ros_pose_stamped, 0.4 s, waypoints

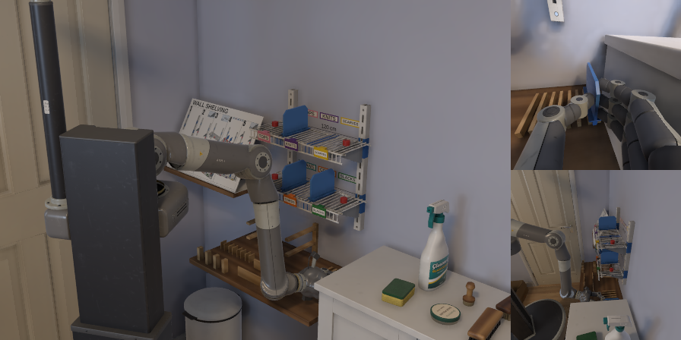R 522 -490 65, 70 -69 -21, -70 -71 0, 1, tips 0 -13 176, 30 10 178, 0 11 178, -30 12 178. Base. Camera -1366 -697 1131, 91 25 -34, 26 -97 0
pose: {position: {x: 0.5218, y: -0.4896, z: 0.0654}, orientation: {x: 0.720, y: -0.296, z: 0.581, w: 0.238}}
gripper: {position: 0.0011}
thumb: {thumb_x: 0.0000, thumb_y: -0.0135, thumb_z: 0.1758}
index: {index_x: 0.0303, index_y: 0.0102, index_z: 0.1778}
middle: {middle_x: 0.0000, middle_y: 0.0109, middle_z: 0.1779}
ring: {ring_x: -0.0303, ring_y: 0.0119, ring_z: 0.1779}
base: {forward: 0.0000, left: 0.0000, turn_left: 0.000}

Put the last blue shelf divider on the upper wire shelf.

pose: {position: {x: 0.5134, y: -0.4846, z: 0.0693}, orientation: {x: 0.720, y: -0.296, z: 0.581, w: 0.238}}
gripper: {position: 0.0000}
thumb: {thumb_x: 0.0000, thumb_y: 0.0150, thumb_z: 0.1605}
index: {index_x: 0.0303, index_y: -0.0037, index_z: 0.1718}
middle: {middle_x: 0.0000, middle_y: -0.0039, middle_z: 0.1721}
ring: {ring_x: -0.0303, ring_y: -0.0032, ring_z: 0.1714}
